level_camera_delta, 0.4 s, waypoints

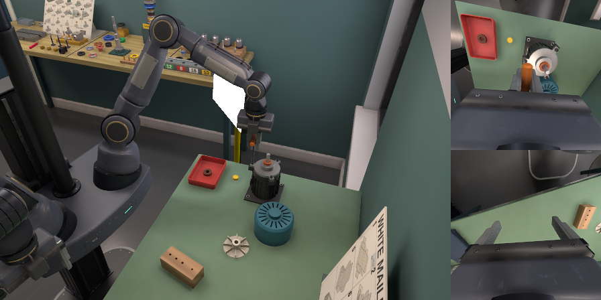R -381 669 381, 0 100 0, 52 0 85, 110. L 95 716 915, 0 100 1, 96 0 -27, 15. Camera 1751, 0 63 78, 100 0 0

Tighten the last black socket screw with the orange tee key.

R501500500 L501496500499573501485
